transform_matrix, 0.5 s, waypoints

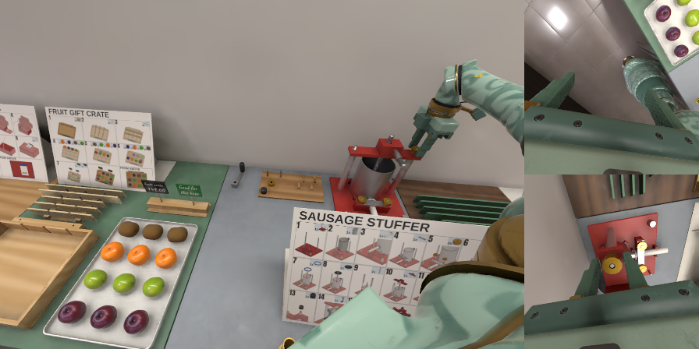R 339 -726 229, 0 2 -100, -85 53 1, 36. L 301 442 343, 1 0 -100, 0 -100 0, 110. Base. Camera 116 -41 627, 63 -36 -69, -49 -87 0
right matrix: -0.534 -0.846 0.001 0.339 -0.846 0.534 0.016 -0.726 -0.015 0.008 -1.000 0.229; gripper: 0.036
left matrix: 1.000 -0.001 0.005 0.301 -0.001 -1.000 -0.004 0.442 0.005 0.004 -1.000 0.343; gripper: 0.110
base: 0.000 0.000 0.000

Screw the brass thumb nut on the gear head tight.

right matrix: 0.366 -0.930 -0.005 0.340 -0.930 -0.366 0.014 -0.726 -0.015 0.000 -1.000 0.229; gripper: 0.021
left matrix: 1.000 0.001 -0.001 0.300 0.001 -1.000 0.001 0.442 -0.001 -0.001 -1.000 0.343
